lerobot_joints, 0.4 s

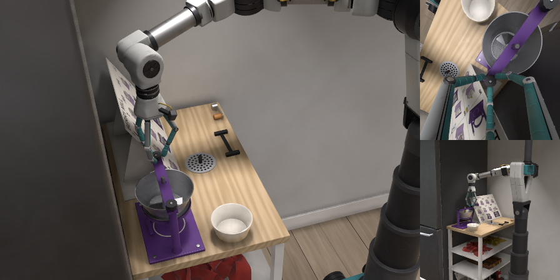R joints 90 34 -106 53 -80 77 -164, 683 -259 190, 0 0 -100, 100 3 0, 27, tips 0 -19 200, 18 10 199, -17 10 200. Torso joints 526. Base. Camera 857 849 1109, -23 -75 -62, -95 32 -4
{"j1.pos": 90.3, "j2.pos": 34.0, "j3.pos": -106.3, "j4.pos": 52.7, "j5.pos": -80.3, "j6.pos": 77.1, "j7.pos": -164.2, "grip.pos": 16, "thumb_x.pos": 0.0, "thumb_y.pos": -19.1, "thumb_z.pos": 199.8, "index_x.pos": 18.2, "index_y.pos": 10.2, "index_z.pos": 199.5, "middle_x.pos": -17.4, "middle_y.pos": 10.4, "middle_z.pos": 199.7, "t1.pos": 525.5, "forward.pos": 0.0, "left.pos": 0.0, "turn_left.pos": 0.0}

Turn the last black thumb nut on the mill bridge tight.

{"j1.pos": 90.4, "j2.pos": 33.8, "j3.pos": -106.8, "j4.pos": 52.4, "j5.pos": -79.8, "j6.pos": 77.0, "j7.pos": -129.9, "grip.pos": 5, "thumb_x.pos": 0.0, "thumb_y.pos": -8.3, "thumb_z.pos": 195.8, "index_x.pos": 5.8, "index_y.pos": 3.3, "index_z.pos": 194.6, "middle_x.pos": -4.6, "middle_y.pos": 2.4, "middle_z.pos": 194.9, "t1.pos": 525.5, "forward.pos": 0.0, "left.pos": 0.0, "turn_left.pos": 0.0}
